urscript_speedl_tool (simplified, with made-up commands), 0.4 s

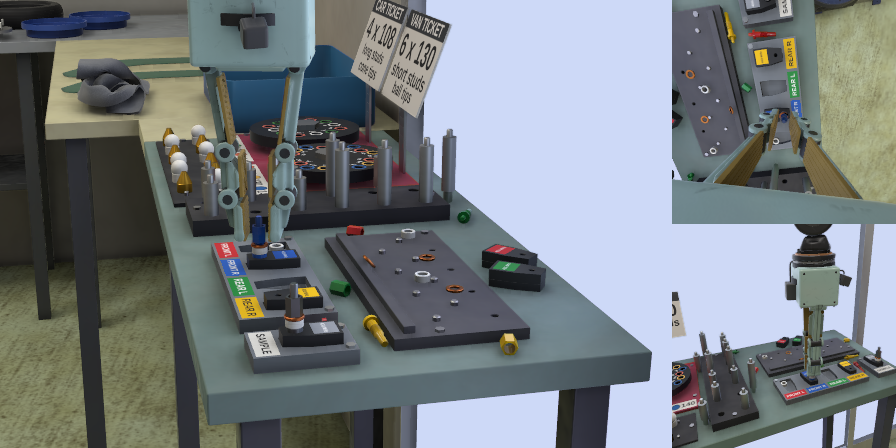R -82 338 1129, 0 100 1, -100 0 6, 23. Camera 1208, 0 29 96, 100 0 0

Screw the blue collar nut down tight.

speedl(in_tool([0.000, 0.000, 0.000, 0.00, 0.00, -1.54]), a=5)
rq_move(222)
